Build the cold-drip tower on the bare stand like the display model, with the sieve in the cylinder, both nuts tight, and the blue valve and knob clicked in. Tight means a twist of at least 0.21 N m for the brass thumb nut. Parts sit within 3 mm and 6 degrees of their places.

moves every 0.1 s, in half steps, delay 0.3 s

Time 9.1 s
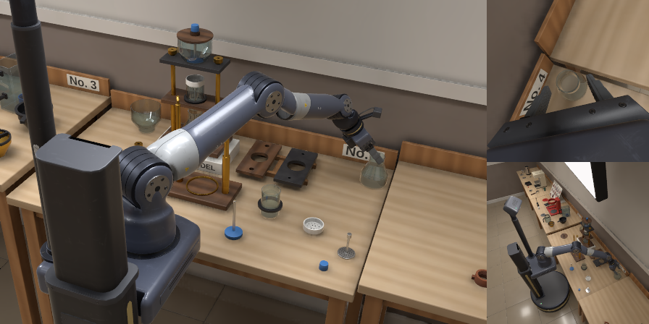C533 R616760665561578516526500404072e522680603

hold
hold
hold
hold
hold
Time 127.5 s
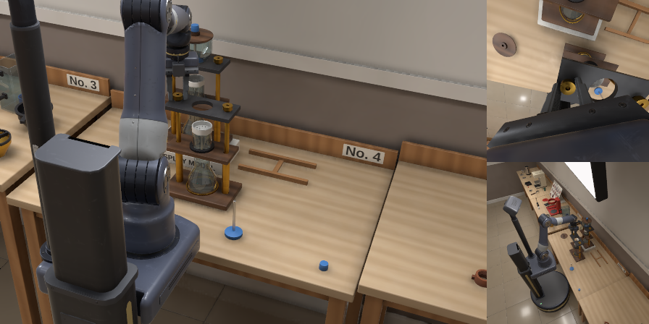C533 R467709651500600500597500526035e459616574

R501500499500394500500
R501498499500394500500
R501498499500394500500
R501498499500396500500
R501500499500394500500
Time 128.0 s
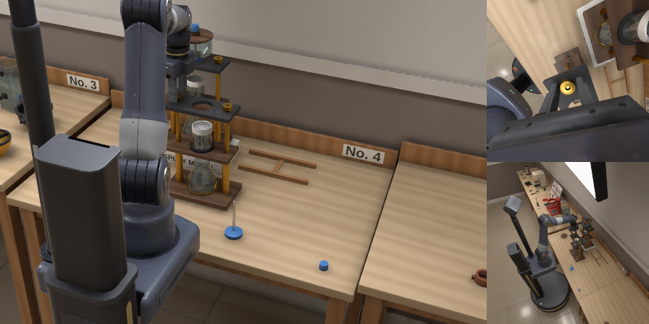C533 R467709651500600500536500593035e459616574

R501500499500394500500
R500500497500396500500
R499500499500394500500
R500498500500394500500
R501498499500394500500
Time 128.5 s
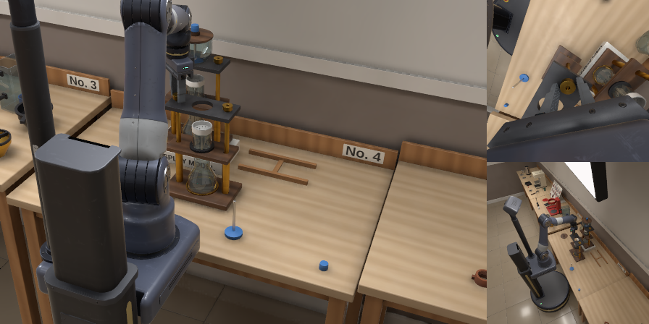C533 R467709651501600500443501582035e459616574

R501498499500396500500
R501500499500408500500
R501500499500430500465
R500500497500486500500
R500498497500542500500
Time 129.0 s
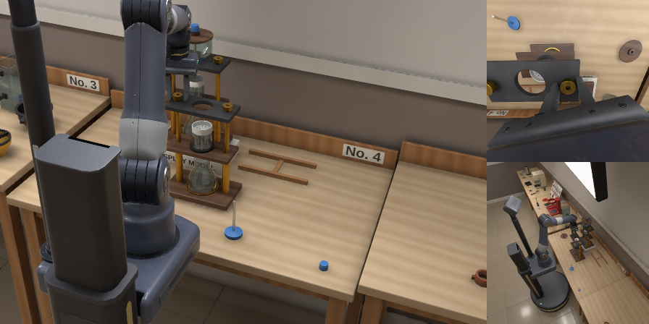C533 R467709651501600500400501499035e459616574

R501498499500578500500
R501498499500596500500
R501500499500600500500
R501500499500600500500
R500500497500602500500
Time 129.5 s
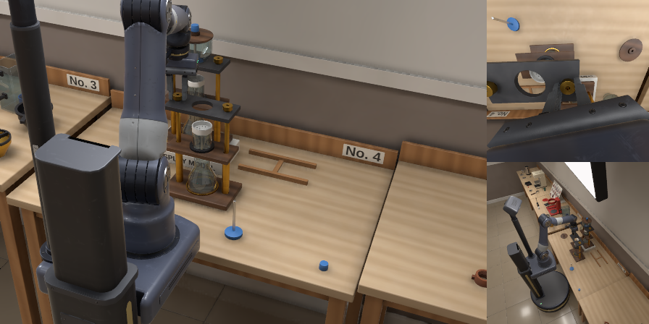C533 R467709651501600500402501519026e459616574

R500500497500602500500
R500500497500602500500
R500500497500600500500
R499500499500602500500
R499500499500602500500
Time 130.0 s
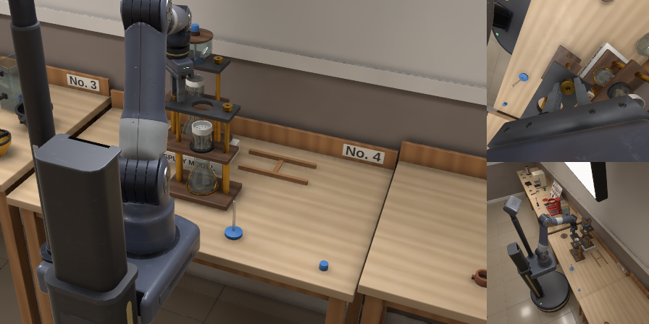C533 R467709651501600500457501590026e459616574

R501500499500602500500
R501500499500600500500
R501500499500592500500
R501500499500576500500
R501500499500546500500
